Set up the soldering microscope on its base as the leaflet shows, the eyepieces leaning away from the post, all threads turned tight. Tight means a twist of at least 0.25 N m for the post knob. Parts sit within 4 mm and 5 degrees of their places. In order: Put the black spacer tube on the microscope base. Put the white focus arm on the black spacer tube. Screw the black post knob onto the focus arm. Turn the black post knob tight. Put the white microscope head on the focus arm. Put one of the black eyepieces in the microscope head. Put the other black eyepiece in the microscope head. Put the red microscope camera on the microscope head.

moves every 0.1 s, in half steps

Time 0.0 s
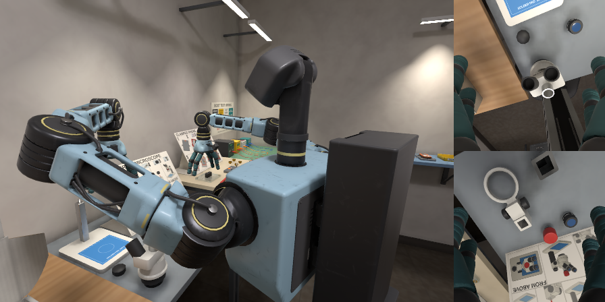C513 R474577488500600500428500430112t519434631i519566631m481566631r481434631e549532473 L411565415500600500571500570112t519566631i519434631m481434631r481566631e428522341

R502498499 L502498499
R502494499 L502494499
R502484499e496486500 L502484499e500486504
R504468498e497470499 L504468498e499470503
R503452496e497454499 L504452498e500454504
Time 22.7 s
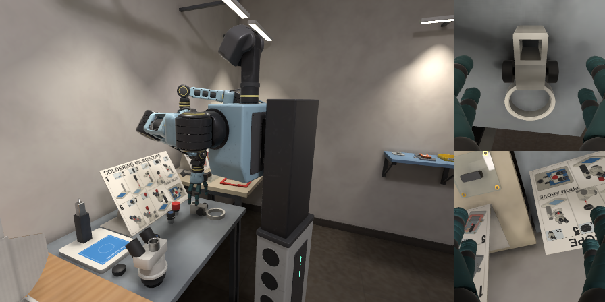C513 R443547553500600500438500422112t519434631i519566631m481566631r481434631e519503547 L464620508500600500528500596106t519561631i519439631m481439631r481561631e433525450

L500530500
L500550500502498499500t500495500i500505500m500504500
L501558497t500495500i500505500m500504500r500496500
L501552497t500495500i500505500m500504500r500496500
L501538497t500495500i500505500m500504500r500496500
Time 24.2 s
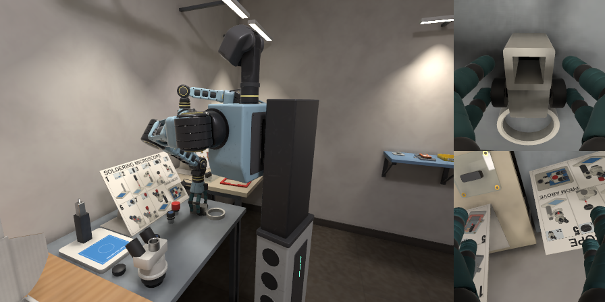C513 R443547553500600500438500422112t519434631i519566631m481566631r481434631e519503547 L464632509500600500527500596061t519538631i519460631m481453631r481545631e436534452

Lt500495500i500505500
Lt500495500i500505500
Lt500495500i500505500
Lt500495500i500505500
Lt500495500i500505500
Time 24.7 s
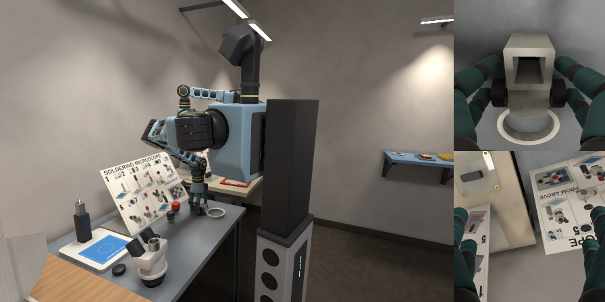C513 R443547553500600500438500422112t519434631i519566631m481566631r481434631e519503547 L464632509500600500527500596047t519530631i519467631m481452631r481546631e436534452

Lt500495500i500505500
Lt500495500i500505500
Lt500495500i500505500
Lt500499500i500505500
Li500505500
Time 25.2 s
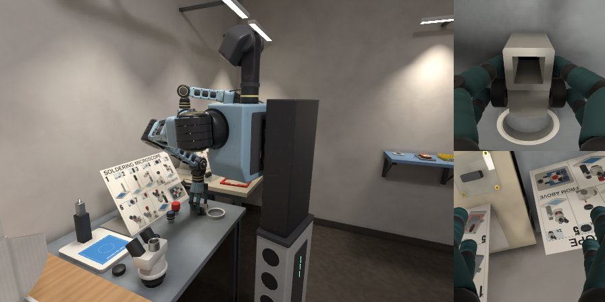C513 R443547553500600500438500422112t519434631i519566631m481566631r481434631e519503547 L464632509500600500527500596036t519525631i519473631m481452631r481546631e436534452

Lt500493498i500509498m500509500r500491500
Lt500482494i500523492m500526498r500473498
Lt500474489i500536483m500541492r500459491
Lt500473488i500539480m500543490r500457489
Lm500543490
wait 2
L495480489
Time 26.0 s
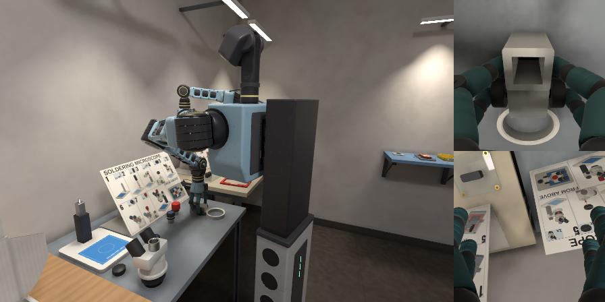C513 R443547553500600500438500422112t519434631i519566631m481566631r481434631e519503547 L464632509500600500527500596031t519523630i519475631m481455631r481543631e436534452

L487458479
L470434457502502499500
L454422436500504500500
L444412419500504500500
L440410412500504500500
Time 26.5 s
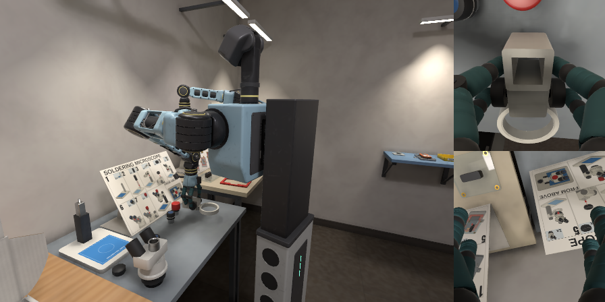C513 R443547553500600500438500422112t519434631i519566631m481566631r481434631e519503547 L456618498499600501529499596031t519522630i519475631m481455631r481543631e426522444

L439410410499504498500
L439414410497504499500
L440414412497504499500
L440414412497504499500
L439414410497504499500
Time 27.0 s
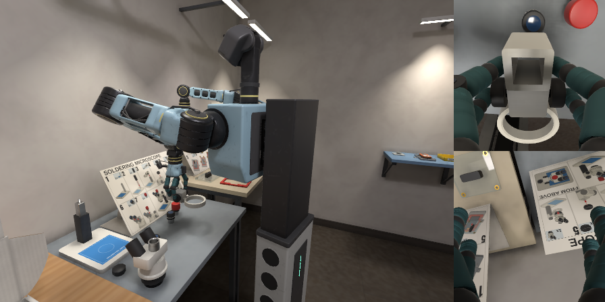C513 R443547553500600500438500422112t519434631i519566631m481566631r481434631e519503547 L443599479500600502532498595031t519522630i519475631m481455631r481543631e414507421

L439416410497504499500
L434420412497504499500t500475490
L425424417497504499500e500478375
L414434422497504499500e506494383
L401444429497504499500e507518389
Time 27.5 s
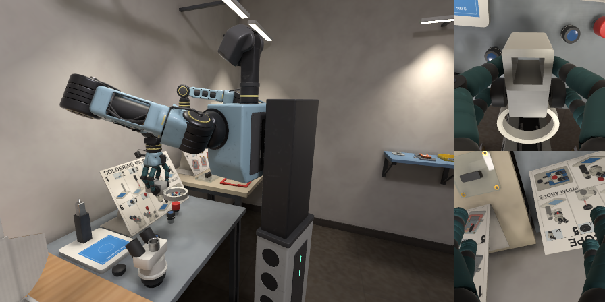C513 R443547552500600500438500422112t519434631i519566631m481566631r481434631e519503547 L426584461500600502535498594031t519522630i519475631m481455631r481543631e412501392

L390458437497504499500e507532407
L381470446498504501500e508530431
L375480455498504501500
L374488463498504501500
L371494466498504501500
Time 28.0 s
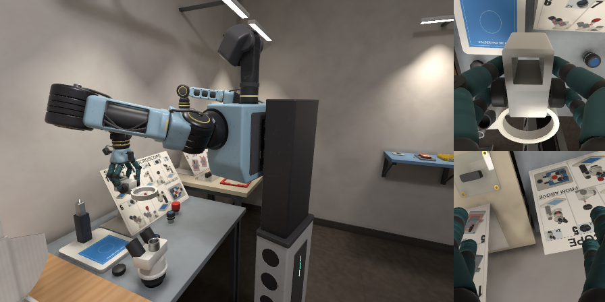C513 R443547552500600500438500422112t519434631i519566631m481566631r481434631e519503547 L400579450501600501538499593031t519522630i519475631m481455631r481543631e414507376

L371496466498504501500
L369496467
L373496470499504503500
L385502472499504503500e488504535
L403506477e489502537
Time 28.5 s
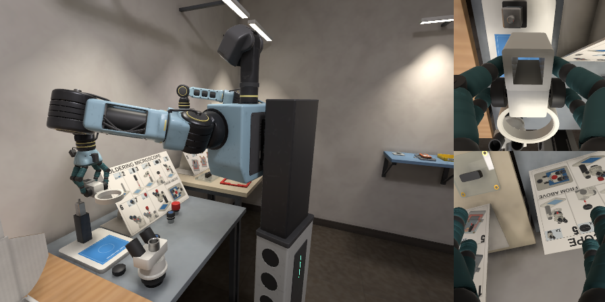C513 R442547552500600500438500422112t519434631i519566631m481566631r481434631e519503547 L373580444501600501541499591031t519522630i519475631m481455631r481543631e413510379

L436516483
L463520489
L487516496
hold
L502498499
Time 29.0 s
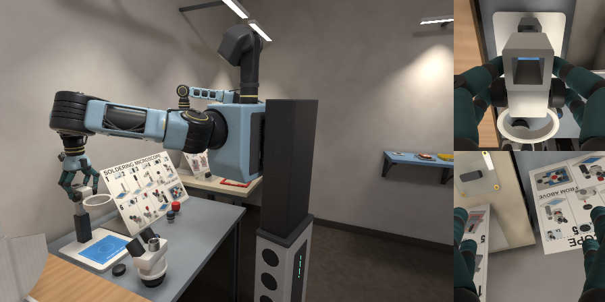C513 R442547552500600500438500422112t519434631i519566631m481566631r481434631e519503547 L365584442500600501541500591031t519522630i519475631m481455631r481543631e411511382

hold
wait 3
L508494503
hold
hold
hold
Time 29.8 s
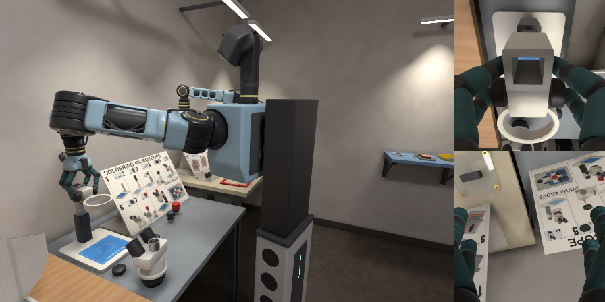C513 R442547552500600500438500422112t519434631i519566631m481566631r481434631e519503547 L366584442499600501541500591031t519522630i519475631m481455631r481543631e411511382

hold
L504504500498502496500
L506514499496502496500
L507520501496500496500t499476490i500539479
L504520500496500497500
L504516500
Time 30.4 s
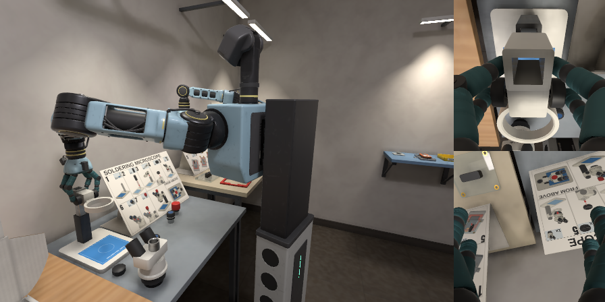C513 R442547552500600500438500422112t519434631i519566631m481566631r481434631e519503547 L366587442502600499541500591031t518523630i519475631m481455631r481543631e411512384

L504512500
hold
hold
hold
hold
L504506500
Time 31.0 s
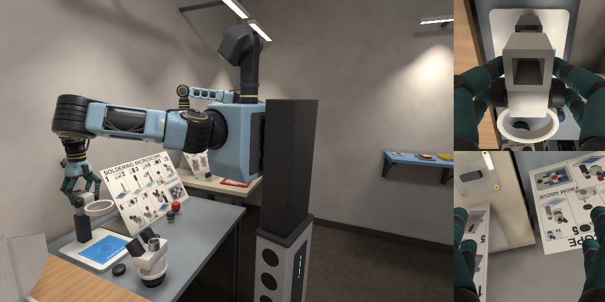C513 R442547552500600500438500422112t519434631i519566631m481566631r481434631e519503547 L366590443502600498541501591031t518523630i519475631m481455631r481543631e410513385

L504518500
L504530500
L504532500
L504532500
L504530500
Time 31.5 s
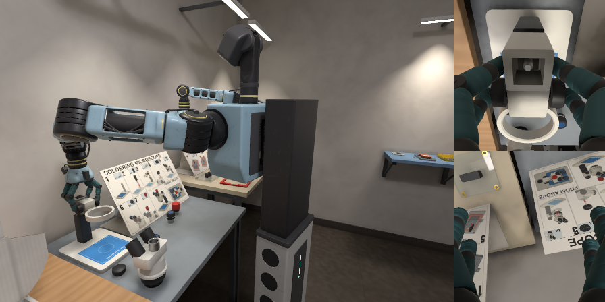C513 R442547552500600500438500422112t519434631i519566631m481566631r481434631e519503547 L366596443502600498541501591031t518523630i519475631m481455631r481543631e410515386

L506524499
L506518499t500476491i500538480r500459489
hold
hold
hold
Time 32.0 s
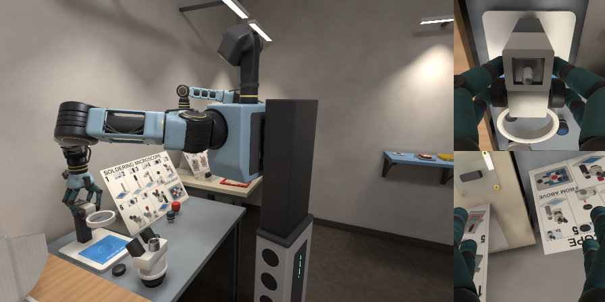C513 R442547552500600500438500422112t519434631i519566631m481566631r481434631e519503547 L366600442502600499541501591031t518523630i519475631m481455631r481543631e410517387

L504500500t500488496i500521492m500523498r500478497
Lt499500500i500499500m500499500r500499500
Lt500502500i500498500m500498500r500502500
Lt500504500i500496500m500496500r500504500
Lt500517500i500485500m500491500r500510500
Lt500531500i500469499m500480499r500523499
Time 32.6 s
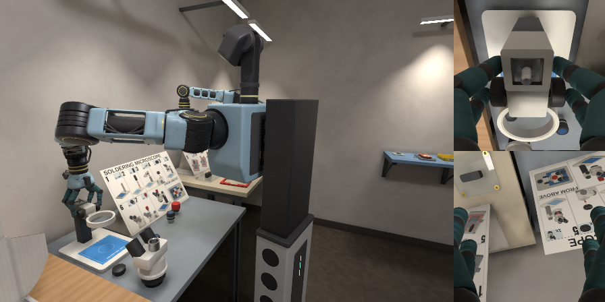C513 R443547552500600500438500422112t519434631i519566631m481566631r481434631e519503547 L366601443502600498541501591045t518530631i519469631m481450631r481547631e410517387

Lt500525501i500476500m500484500r500517500
Li500486500m500493500r500507500
Lt500503500i500496500m500503500r500495500
Lm500508500r500491500
Lm500509500
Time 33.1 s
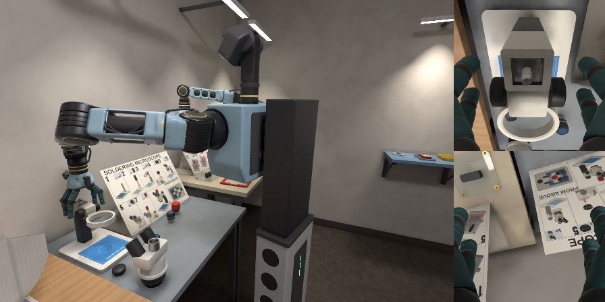C513 R443547552500600500438500422112t519434631i519566631m481566631r481434631e519503547 L366601443502600498541501591092t518554631i519445631m481439632r481558632e410517387

hold
hold
hold
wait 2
L502476499
L505454497500498500500
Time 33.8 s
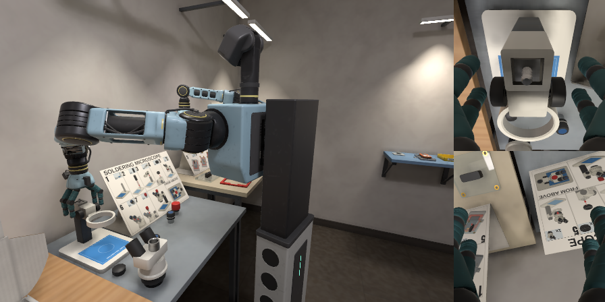C513 R443547552500600500438500422112t519434631i519566631m481566631r481434631e519503547 L366601443502600498541501591092t518554631i519445631m481446632r481554631e410517387

L527440482500494500500
L546444466500490500500
L542462468
L526480480500494500500
hold
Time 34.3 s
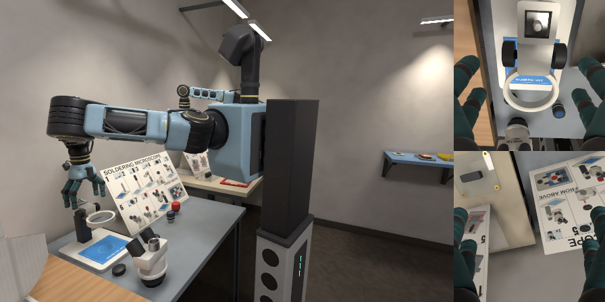C513 R443547552500600500438500422112t519434631i519566631m481566631r481434631e519503547 L372590438501600499537500593092t518554631i519445631m481446632r481554631e412514377

hold
hold
hold
hold
hold
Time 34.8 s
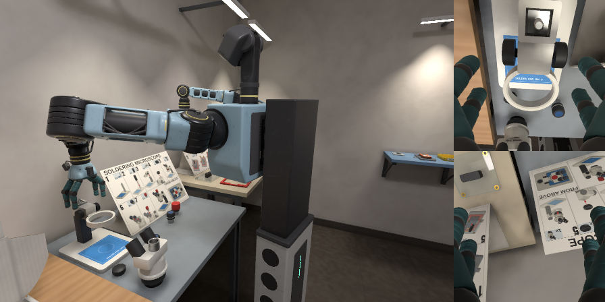C513 R443547552500600500438500422112t519434631i519566631m481566631r481434631e519503547 L372590438502600499536501593092t518554631i519445631m481446632r481554631e412514377

L503498496
hold
hold
hold
L538506472500492500500t500495500i500505500m500505500r500495500e513514460
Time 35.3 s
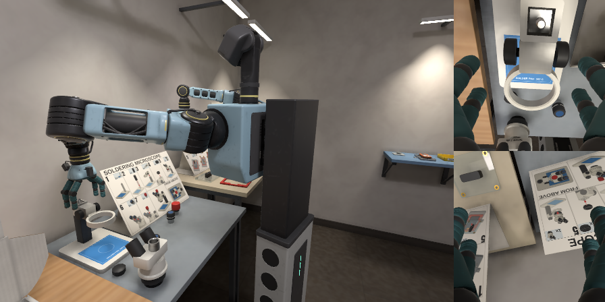C513 R443547552500600500438500422112t519434631i519566631m481566631r481434631e519503547 L372590437502600499536501593092t518554631i519445631m481446632r481554631e412514377

L573516445500484500500t500489500i500511500m500511500r500489500e529530420
L601522420501478502500t500489500r500489500
L607524415501476502500t500489500i500511500m500510500r500489500
L609524414500476500500t500496500i500509500m500509500r500496500
L608528417499474498500t500496500i500504500m500504500r500495500
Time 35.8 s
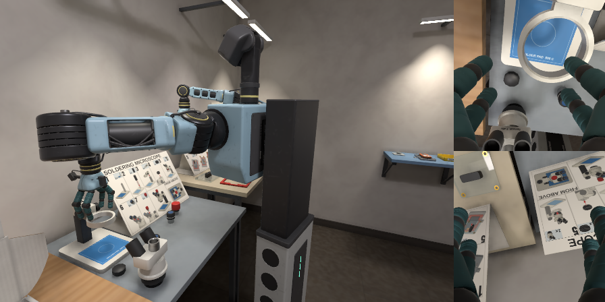C513 R443547552500600500438500422112t519434631i519566631m481566631r481434631e519503547 L391595423501600500523500597065t518540631i519459632m481459632r481542631e423521356

L605538420499472498500t500497500i500504500m500504500r500496500
L599550426498470501500i500504499m500504499r500495499
L582574436498470501500t500489498i500517497m500517497r500484498
L563594452500472500500t500496499i500505499m500505499r500495499e530500476
L539606471499476498500t500502500i500497500m500497500r500502500e489488505
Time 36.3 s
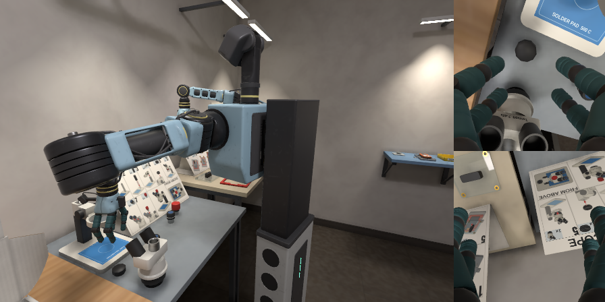C513 R443547552500600500437500422112t519434631i519566631m481566631r481434631e518503547 L410608408500600500501500600045t518531630i519470630m481470630r481531630e439528341

L518604487500480500500
L507584496500488500500r500505501
L503560501
L504532500
hold
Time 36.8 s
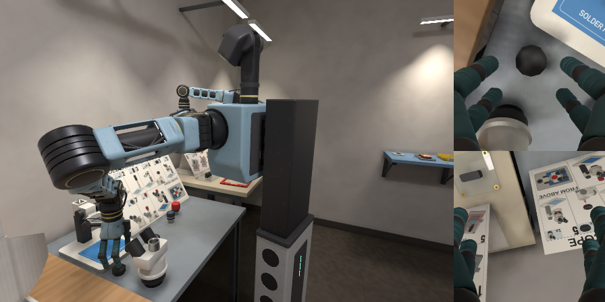C513 R442547552500600500438500422112t519434631i519566631m481566631r481434631e518503547 L412625406501600500492500600057t518537631i519463631m481463631r481537631e432527346

hold
hold
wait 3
L501498502
hold
hold
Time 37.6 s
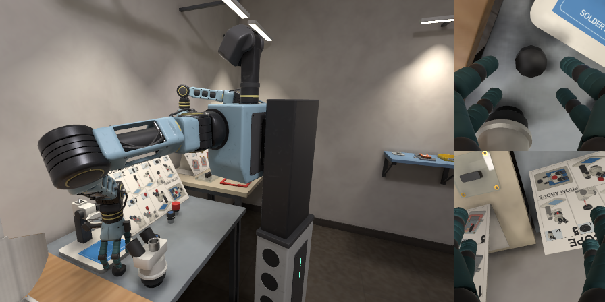C513 R443547552500600500438500422112t519434631i519566631m481566631r481434631e518503547 L412626406500600500492500600057t518537631i519463631m481463631r481537631e432527346

hold
L501512502t500495500i500505500m500505500r500495500
L502528504500498500500
L502544504t500495500i500505500m500505500r500495500
L501550502t500495500i500505500m500505500r500495500
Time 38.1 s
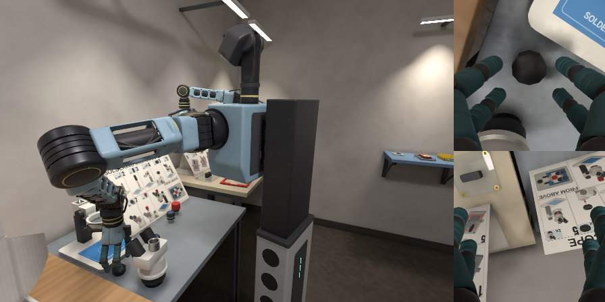C513 R443547552500600500438500422112t519434631i519566631m481566631r481434631e518503547 L412631407501600500491500600048t518532631i519468631m481468631r481533631e429528349

L502544499t500495500i500505500m500505500r500495500
L502532499501500502500t500495500i500505500m500505500r500495500
L504518500t500495500i500505500m500505500r500495500
Lt500495500i500505500m500505500r500495500
L503500501t500495500i500505500m500505500r500494500
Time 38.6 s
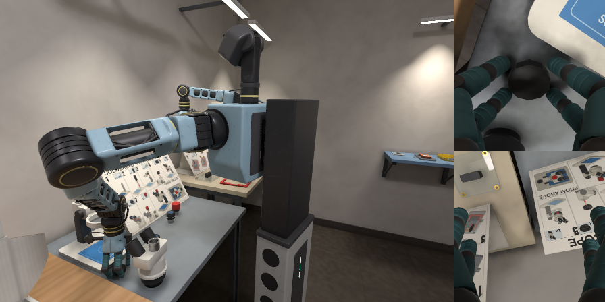C513 R443547552500600500438500422112t519434631i519566631m481566631r481434631e519503547 L412637407500600500491500600033t518524631i519475631m481475631r481526631e426529353

Lt500495500i500505500m500505500r500494500
Lt500495500i500504500m500505500r500494500
Lt500495500i500504500m500505500r500494500
Lt500495500i500504500m500505500r500494500
Lt500499500i500501500m500501500r500498500
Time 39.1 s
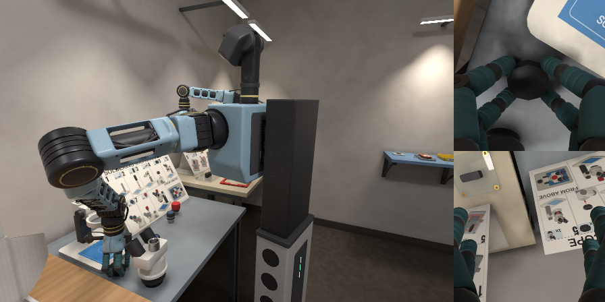C513 R443547552500600500438500422112t519434631i519566631m481566631r481434631e518503547 L412637407500600500491500600023t518518632i519479631m481479631r481519632e426529352

Lt500490496i500515495m500515495r500485494
Lt500481491i500529486m500529486r500471485
Lt500475486i500537478m500538477r500463477
Lt500476488i500535480m500536479r500466480
Li500531482m500536479r500471483
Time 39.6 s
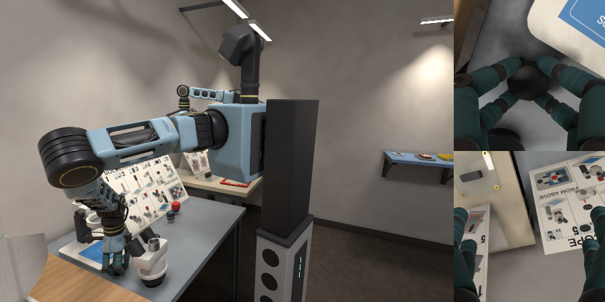C513 R443547552500600500438500422112t519434631i519566631m481566631r481434631e518503547 L412637407500600500491500600014t520514629i519485629m481482630r481511629e426529353

Lt499478489m500535480r500473484
hold
L503496501
L501478502500496500500t498479489r500471482
L496454504500490500500
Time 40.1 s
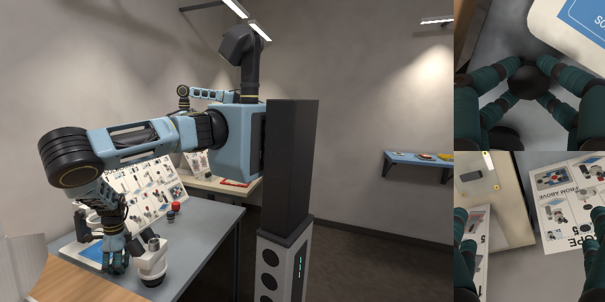C513 R443547552500600500438500422112t519434631i519566631m481566631r481434631e518503547 L412635407500600500490500600014t521514629i519484630m481483630r481514630e426529352

L486420512500472500500
L476396519500452500500i501533481m501534480r501468481
L468380525500438500500
L464376527500434500500
L462376530499434498500
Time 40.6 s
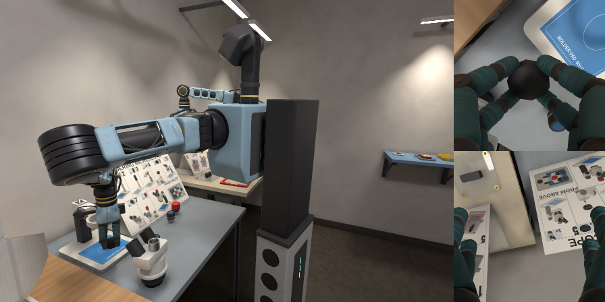C513 R443547552500600500437500422112t519434631i519566631m481566631r481434631e518503547 L405612411500600501454499589015t521514629i519483630m481483630r481515630e432526346

L460376531499432498500
L452382538497428499500i501534480m501534480r501467480
L442390545498424501500i501534480m501534480r501466480
L428406556498422501500t497479490i501534480m501534480r501466480
L417424566500422500500i501534480m501534480r501466480
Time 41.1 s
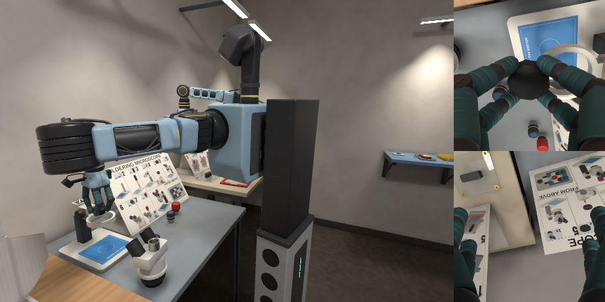C513 R443547552500600500438500422112t519434631i519566631m481566631r481434631e518503547 L392589421500600500414500552016t520514629i519483630m481483630r481515630e427524351

L407448574500424500500i501534480m501534480r501466480
L400468577500426500500i501534479m501534479r502466479
L398484578500430500500i502534479m502534479r502466479
L398492578501432502500i502534479m502534479r502466479e447490614
L408502571500438504500i502534479m502534479r502466479e457492611
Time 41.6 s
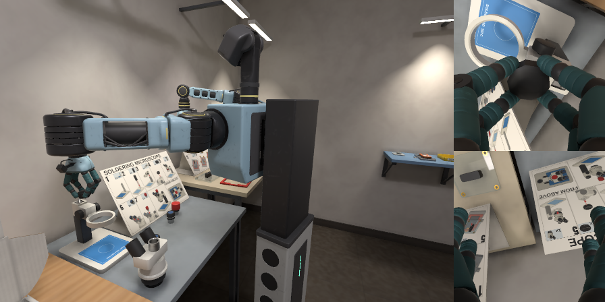C513 R442547552500600500438500422112t519434631i519566631m481566631r481434631e519503547 L370583437502600500400502500016t520514630i519483630m481483630r481515630e414521372

L422510559500446504500i502534479m502534479r502466479e472496595
L448520539500464504500i502534479m502534479r502466479
L471526523i502534479m502534479r502466479
L489520510i502534479m502534479r502466479
Li502534479m502534479r502466479
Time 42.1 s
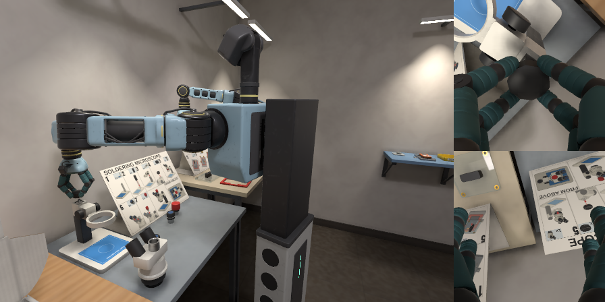C513 R443547552500600500438500422112t519434631i519566631m481566631r481434631e519502547 L361587444501600500402501479016t520514630i519483630m481483630r481515630e410521386

Li502534479m502534479r502466479
Li502534479m502534479r502466479
Li502534479m502534479r502466479
L502500499i502534479m502534479r502466479
L502504499501500502500i502534479m502534479r502466479
L503508501504500503500i503534479m503534479r503466479
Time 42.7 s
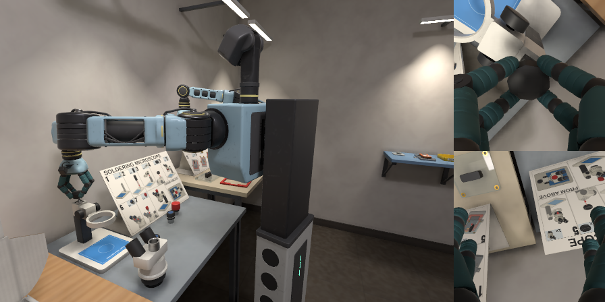C513 R443547552500600500438500422112t519434631i519566631m481566631r481434631e519502547 L361588444500600500402500480016t520514630i519483630m481483630r481515630e410522386

L504510500i503534479m503534479r503466479
L504510500i503534479m503534479r503466479
Li503534479m503534479r503466479
Li503534479m503534479r503466479
Li503534479m503534479r503466479
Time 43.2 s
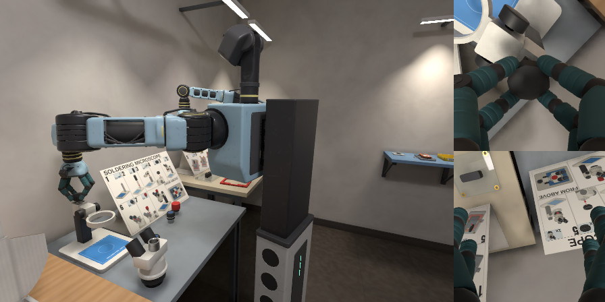C513 R443547552500600500438500422112t519434631i519566631m481566631r481434631e519502547 L361590445499600501402499480016t520514630i519483630m481483630r481515630e410522385

Li503534479m503534479r503466479
L502498499i503534479m503534479r503466479
Li503534479m503534479r503466479
L502506499i503534479m503534479r503466479
L502512499i503534479m503534479r503466479
Li503534479m503534479r503466479
Li503535479m503534479r503466479
L502500499t497479490i503535479m504534479r504467479
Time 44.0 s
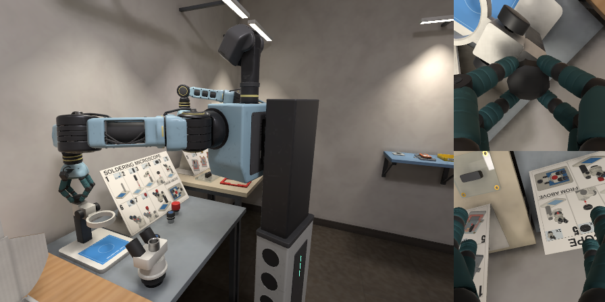C513 R443547552500600500438500422112t519434631i519566631m481566631r481434631e519502547 L361592444499600501402499480016t520514630i519482630m481483630r481515630e410523385

Li504535479m504534479r504466479
Li504535479m504534479r504466479
L502500499498508501500i504535479m504534479r504466479
L502500499498544501500i504535479m504534480r504466480
L503500501498588501500i504535479m504534480r504466480
L503500501498620501500i504535479m504534480r504466480
L503500501499632503500i504535479m504534480r504466480
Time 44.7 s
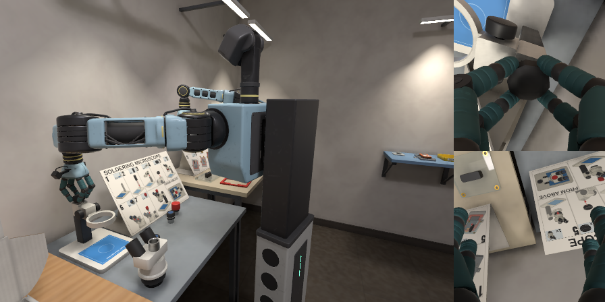C513 R443547552500600500438500422112t519434631i519566631m481566631r481434631e519503547 L361592445499600501402499521016t520514630i519483630m481483630r481515630e410523385

L503500501499634503500i504535479m504534480r504466480
L503500501499634503500i504535478m504534479r504466479
Re496500497 L504500500499634503500i504535478m504534479r504466479e498498505
L504500500499634503500i504535478m504534479r504466479
L504500498499634503500i504535479m504534480r504466480
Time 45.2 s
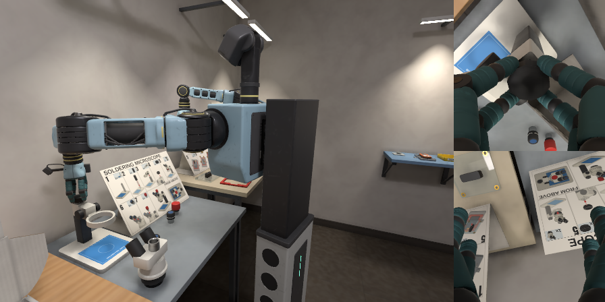C513 R443547552500600500438500422112t519434631i519566631m481566631r481434631e519502547 L361592445499600501465498594016t520515630i519483630m481483630r481515630e410523385

L504500498497634504500t496479489i504535479m504534479r504466479
L504500498497634504500i504535478m504534479r504466479
L504500498499634503500i504535479m505534480r505466480
L504500498499634503500i505535479m505534480r505467480
L504500498499634503500i505535479m505534480r505467480
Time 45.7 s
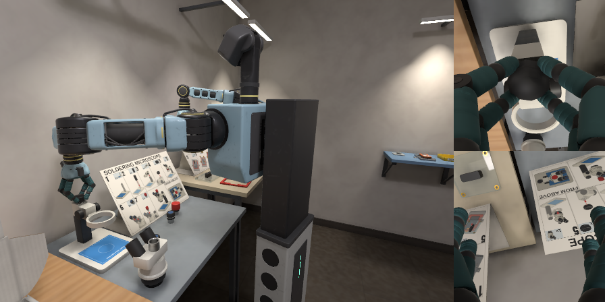C513 R443547552500600500438500422112t519434631i519566631m481566631r481434631e519502547 L361592445499600501561500579016t519515630i519483630m481483630r481515630e410524385

L504500498499634503500i505535479m505534480r505467480e499498503
L503500496499634503500i505535479m505534480r505467480
L503500496499634503500t497479490i505535479m505534480r505467480
L501500497499634503500i505535478m505534479r505467479
L501500497501634502500i505535478m505534479r505467479
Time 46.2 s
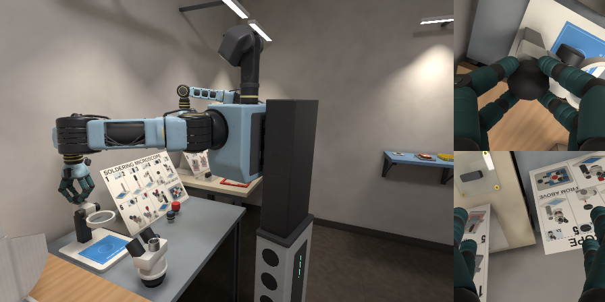C513 R443547552500600500437500422112t519434631i519566631m481566631r481434631e519502547 L361592444499600500599501490016t519515630i519483630m481483630r481515630e410524385

L501500497501628502500i505535479m505534479r505467480
L501500497501590502500i505535479m505534479r505467480
Li505535478m505534479r505467480
L501500497500514500500i505535478m505534479r505467480
Li505535478m505534479r505467480
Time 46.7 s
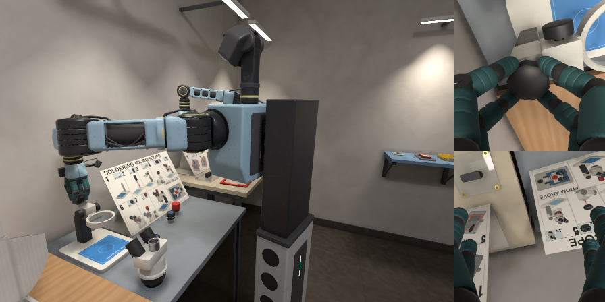C513 R443547552500600500438500422112t519434631i519566631m481566631r481434631e519502547 L361592444499600501576501435016t519515630i519483630m481483630r481515630e410525385

Li505535478m505534479r505467480
Li505535478m505534479r505467480
Lt498484493i502528486m502527486r502474487
Lt499494498i502510497m502510497r502491497
L501500497501496502500t500501500i500499500m500499500r500501500
L501502497500494500500t500503500i500497500m500497500r500503500
L502502499502484499500t499505500i500496500m500496500r500505500
L502502499502448499500t499510500i500492500m500492500r500509500e498494505
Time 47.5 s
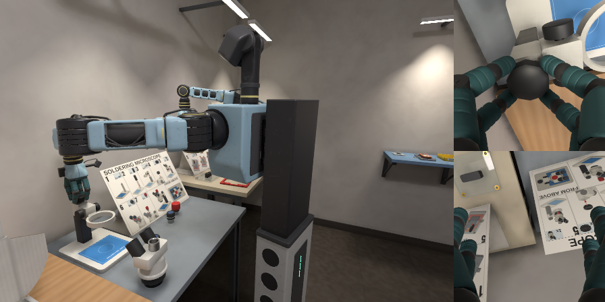C513 R443547552500600500438500422112t519434631i519566631m481566631r481434631e519502547 L361592444499600501577501436022t520517630i519479630m481480630r481518630e410525385

L502500499502408499500t499511500i500491500m500491500r500510500
L504496500502380499500t499507501m500495501r500506501
L504496500502370499500t500502501i500499501
L504496500502368499500t500499501m500501501r500500501
L503498501502366499500i500503500m500501500
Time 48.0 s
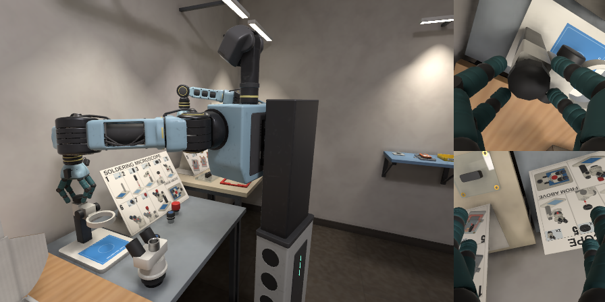C513 R443547552500600500438500422112t519434631i519566631m481566631r481434631e519502547 L361592444499600501599501515040t519527631i519472631m481473631r481527631e410524384

L503498501502366499500i500502500
L504498503502368499500
L504498503501368497500e499496507
L503498501501368497500
L503498501501368497500
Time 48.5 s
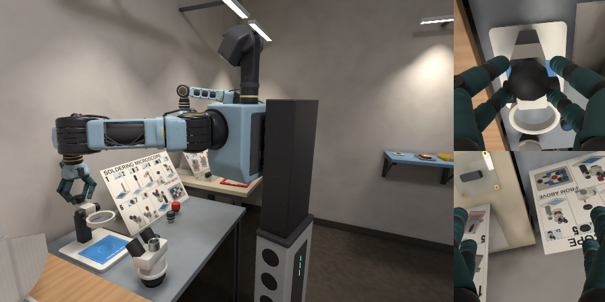C513 R443547552500600500438500422112t519434631i519566631m481566631r481434631e519502547 L361592445499600501550499587037t519527631i519474631m481473631r481527631e410524385

L503498501500368500500
L503498501500366500500
L502498499500366500500
L502498499502366499500
L502498499502368499500e497496508
